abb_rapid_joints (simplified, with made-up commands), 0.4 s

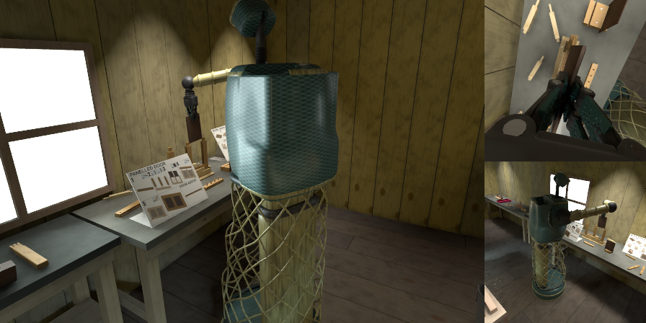R joints 108 23 72 84 104 83 125, 842 -31 437, 3 -6 -100, -93 -37 -1, 6. Torso joints 819. Base. Camera -1018 829 738, 79 -53 -29, -57 -82 -4
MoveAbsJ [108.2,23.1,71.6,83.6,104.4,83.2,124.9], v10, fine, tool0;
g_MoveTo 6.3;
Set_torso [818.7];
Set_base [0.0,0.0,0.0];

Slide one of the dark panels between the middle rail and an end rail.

MoveAbsJ [107.4,23.2,71.1,83.9,103.9,82.1,125.0], v40, fine, tool0;
g_MoveTo 0.0;
